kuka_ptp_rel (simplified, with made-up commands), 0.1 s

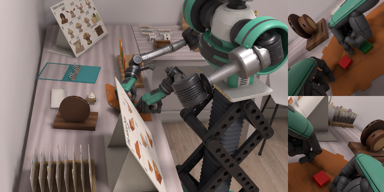R joints -25 39 3 112 82 -47 -38, 335 -215 13, -2 40 -91, 83 52 21, 0, tips 21 44 80, 18 44 123, 6 34 76, -9 33 67, -21 34 61. L joints 69 1 -116 106 21 -84 108, 279 -132 20, 2 -1 -100, -97 24 -2, 17, tips 17 -24 107, 17 -69 108, 6 -43 74, -10 -40 66, -21 -39 59. Torso joints 327. Base. Camera 902 1258 978, -34 -80 -50, -93 36 5

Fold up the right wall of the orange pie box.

L: PTP_REL {A1 -0.79, A2 -0.19, A3 -0.43, A4 -1.04, A5 -0.72, A6 0.58, A7 0.10}
L: GRIP(17.3)
